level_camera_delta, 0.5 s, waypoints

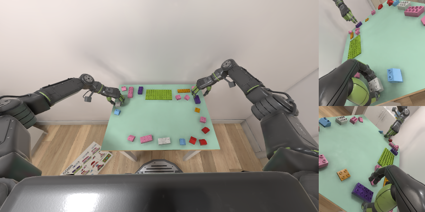R 268 538 465, 0 100 0, -100 0 -7, 54, tips 15 12 124, 24 81 125, 6 81 125, -10 40 66, -22 39 60. L -276 575 421, 1 100 0, -99 1 -15, 26, tips 15 -24 124, 24 -65 125, 6 -66 125, -9 -41 57, -21 -41 52. Base. Head -1 55. Camera 1347, 0 82 57, 100 0 0

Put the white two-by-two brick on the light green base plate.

R500500500500500500499t500499500i500500500m500499500r500500501l500500501 L554461518499468499486t502474492i498514496m500512496r499498499l500500500 E499499
